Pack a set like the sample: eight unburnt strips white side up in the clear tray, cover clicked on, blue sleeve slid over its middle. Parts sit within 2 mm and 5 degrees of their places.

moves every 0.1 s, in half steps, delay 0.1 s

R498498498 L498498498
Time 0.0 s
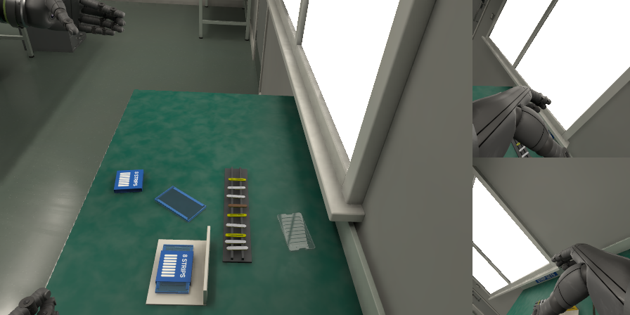C537 R448580295504510599600492497081t513490603i518589604m503590605r489590602l476588586e374620214 L444554405584521450449497414081t513510603i518411604m503411605r489410602l476412586e339572448

B499501497
B498503488
B496506476
B495509464
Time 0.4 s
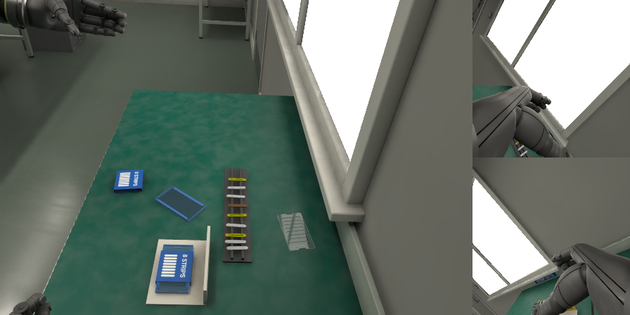C537 R447579293506510599600492495081t513490603i518589604m503590605r489590602l476588586e372620214 L446554403583521448447497415081t513510603i518411604m503411605r489410602l476412586e340572448

B493511453
B491514442
R498500500 B490516433
B489518427
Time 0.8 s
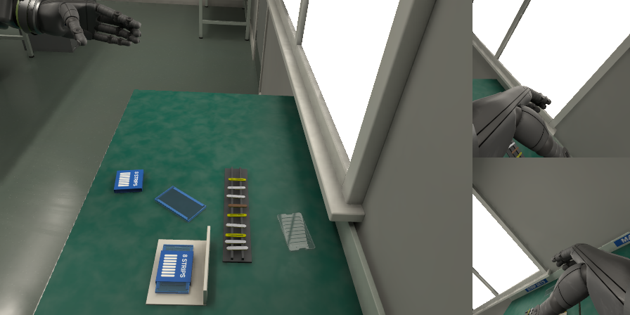C537 R439579282520510597598492481081t513490603i518589604m503590605r489590602l476588586e356620214 L454554391574521437436497424081t513510603i518411604m503411605r489410602l476412586e354572451

B489519422
B488520419
B488521418
B488521419
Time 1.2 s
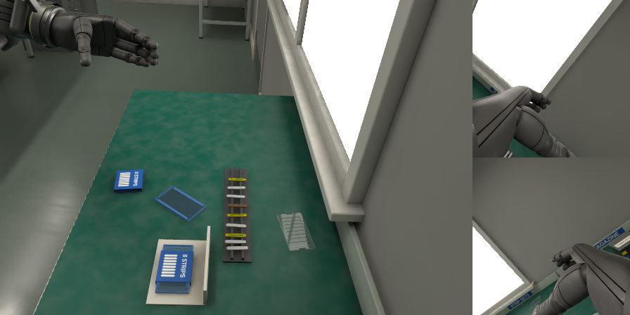C537 R424580268541510591591492459081t513490603i518589604m503590605r489590602l476588586e328620220 L462554371558521422420497440081t513510603i518411604m503411605r489410602l476412586e378572451

B488520422
B489518426
B490516433
B492514441
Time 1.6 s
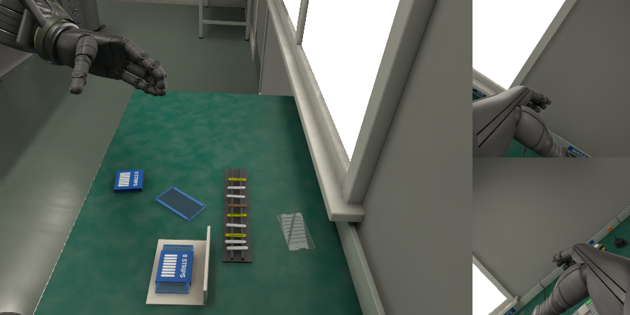C537 R406579258560510579580492440081t513490603i518589604m503590605r489590602l476588586e302620232 L467554350540521411409497459081t513510603i518411604m503411605r489410602l476412586e402572446

B493512451
B494509462
B495506474
L496498502 B498503486
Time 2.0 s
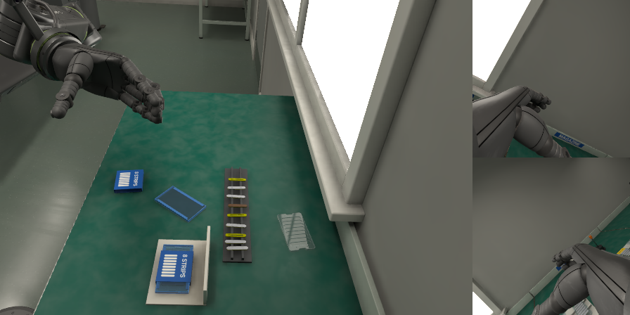C537 R395580253570510571571492430081t513490603i518589604m503590605r489590602l476588586e286620243 L467554337528521406404497471081t513510603i518411604m503411605r489410602l476412586e417572440

hold
hold
hold
hold
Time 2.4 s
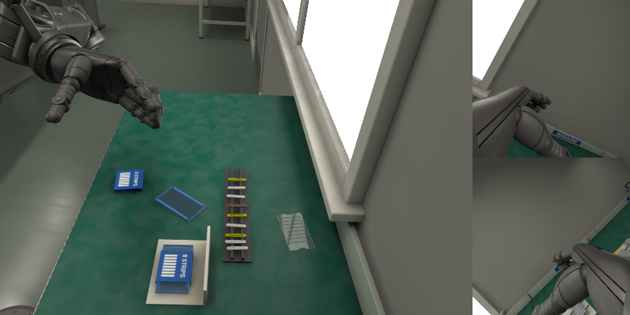C537 R394580252571510570570492429081t513490603i518589604m503590605r489590602l476588586e284620245 L467554335526521406404497473081t513510603i518411604m503411605r489410602l476412586e419572439

hold
Lm500501500
Li498500500m500516499r500509501l500502501
Li497500500m500537488r500536496l502520506
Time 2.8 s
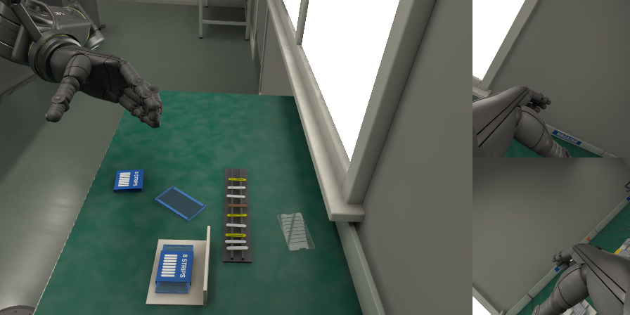C537 R394580253571510570570492429081t513490603i518589604m503590605r489590602l476588586e284620245 L467554336526521406404497472081t513510603i518411604m503412605r489410602l476412586e419572439

Li496500500m501546468r502553473l505545497
Li497500500m502534464r502543457l506551473
Lm501514474r502519463l503531461
Ll501509472
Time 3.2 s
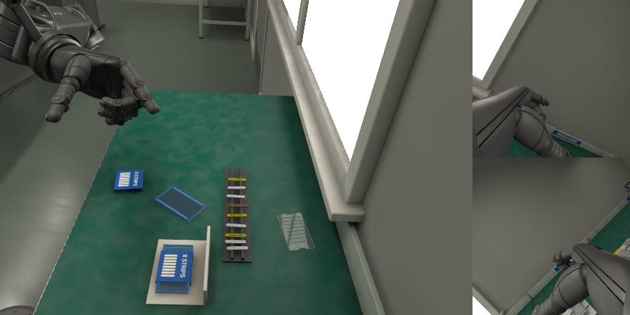C537 R394580253571510570570492429081t513490603i518589604m503590605r489590602l476588586e284620245 L467554335526521406404497473061t513510603i513411604m505462572r491467568l482466572e419572439

Lm500501494l500499487
Lr500499496l501499495
L503504508502502502500t500494501i500505501
L510512517508502503500t500491500i499510498
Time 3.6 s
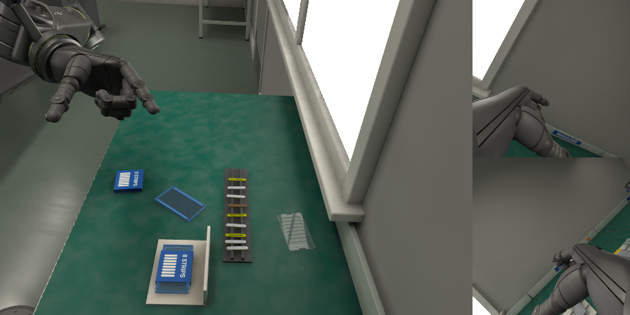C537 R394580253571510570570492429081t513490603i518589604m503590605r489590602l476588586e284620245 L467554335526521406404497473060t513510603i513411604m505464563r491467557l482467551e419572439

L524530534517506504500t500489495i500512493
L537552550527508507500t500487488i500513487
L547570563533512509500t501489492i500506496
L552584569537512510500t500497499i500502500m500500498r500500498l500500498
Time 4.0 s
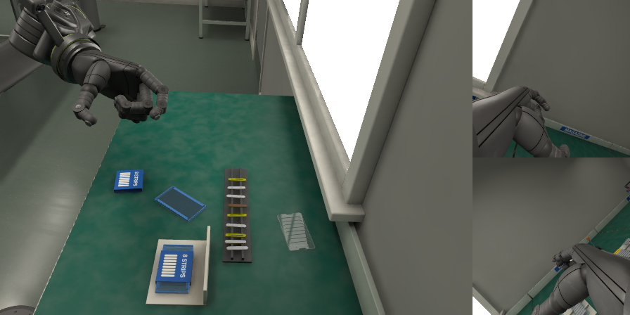C537 R394580253571510570570492429081t513490603i518589604m503590605r489590602l476588586e284620245 L471561341522531408403497476035t513494597i513429595m505464563r491466556l482467550e414571442

L552592569537512508500t500499497i500502496m500500499r500500499l500501500
L551596567539512508500t499500498i500500499
L549598567539512506500t499498498i500500501m500500499r500499499l500500499e488492501
L549600565539512506500t500499497i500500497m500500501r500500501l500499500e500498500
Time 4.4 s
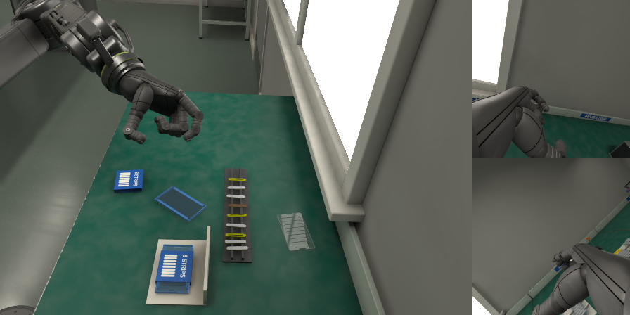C537 R394580253571510570570492429081t513490603i518589604m503590605r489590602l476588586e284620245 L480577352513551415402496482033t513492594i513430595m505464562r492466555l482468550e406568444

L549600565537512504500t500500501i500502498m501500500r500500501
L549602563537512504500t500499500i500502498m500500499r500500499l500500499
L549602563536512502500t500500499i500499500m500500501r500500501l500500501
L547604561538512502500t500498498i500501499m500500499r500500499l501500500
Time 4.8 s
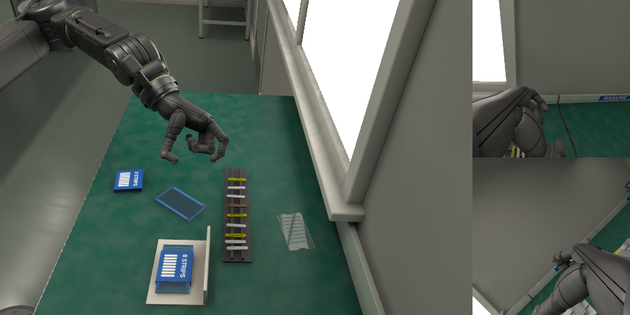C537 R394580253571510570570492429081t513490603i518589604m503590605r489590602l476588586e284620245 L489594363506568427401497489031t513491593i513431593m505464561r492466555l482467549e406568444

L545604562538512500500t500500498i500498500m500500501r500500501l500500501
L545604562538512500500t500499500i500502500m500500499r500500499l500500499
L544604560536512498500t500499500i500502500m500500498r500500498l500500498
L544606558534512498500i500502499
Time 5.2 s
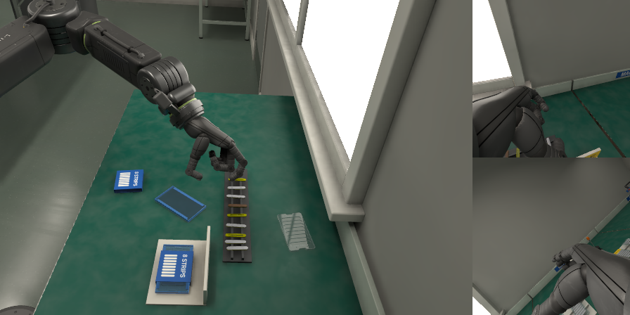C537 R394580253571510570570492429081t513490603i518589604m503590605r489590602l476588586e284620245 L497613374501582442400498496030t513490592i513432593m505464561r492466555l482467549e411569442

L542608554534512496500m500500498r500500498l500500498
L539608550532510497500t500501499i500498499m500500503r500500502l500500501e544522481
L531594543528510497500m500500503r500500502l500501502e540520482
L524574534520508498500
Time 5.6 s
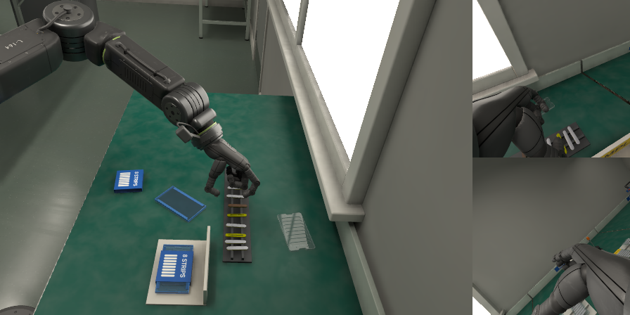C537 R394580253571510570570492429081t513490603i518589604m503590605r489590602l476588586e284620245 L504631383498591458400499503029t513489591i513432591m505464561r492467554l482467548e418571439

L514548523514504497500t500501500r500500501
L507526513508502497500
hold
L498502502
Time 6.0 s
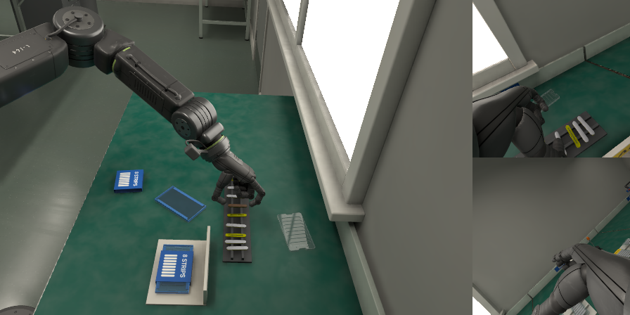C537 R394580253571510570570492429081t513490603i518589604m503590605r489590602l476588586e284620245 L507640387498594465400500505031t513490591i513431591m505464562r492467555l482468550e422573437

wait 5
L496496500
hold
L496496500
L496496500
hold
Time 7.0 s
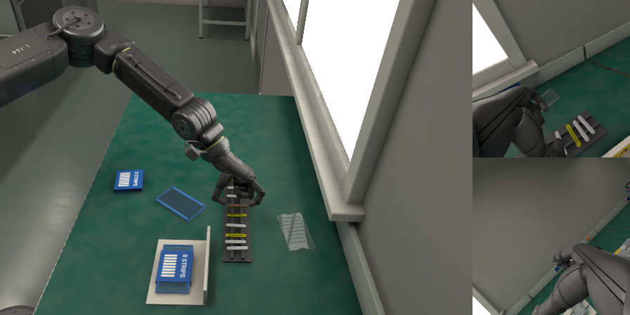C537 R394580253571510570570492429081t513490603i518589604m503590605r489590602l476588586e284620245 L507640387498594466400500506031t513490591i513431591m505464562r492467555l482468550e422573437

hold
L498502500
L498526502
L499554506500498500500
L501574508
